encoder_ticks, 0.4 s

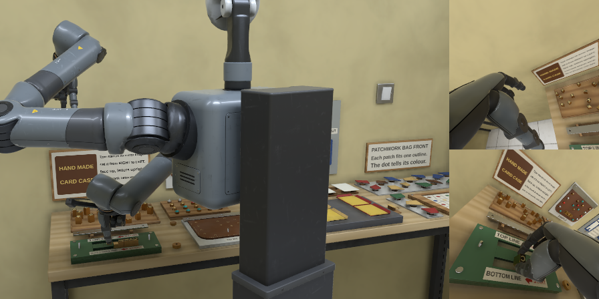R joints 79 -5 -98 89 49 -110 153, 414 164 59, 16 -6 -99, 76 -63 16, 4, tips 16 31 124, 25 59 125, 6 45 63, -14 43 56. L joints 62 69 -28 119 69 -97 54, 570 208 414, 0 0 -100, -100 0 0, 71, tips 17 13 122, 29 -105 124, 6 -44 75, -13 -40 67. Torso joints 717. Base. Camera -787 705 578, 77 -61 -21, -62 -78 0
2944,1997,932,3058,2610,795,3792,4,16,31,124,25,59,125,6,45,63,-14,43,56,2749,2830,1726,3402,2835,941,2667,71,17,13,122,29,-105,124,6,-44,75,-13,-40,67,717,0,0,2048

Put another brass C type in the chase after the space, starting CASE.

2939,1994,930,3049,2611,798,3792,0,18,41,121,24,49,121,6,45,64,-13,42,57,2749,2829,1726,3402,2834,941,2666,71,17,13,122,29,-105,123,6,-44,76,-13,-40,67,717,0,0,2048
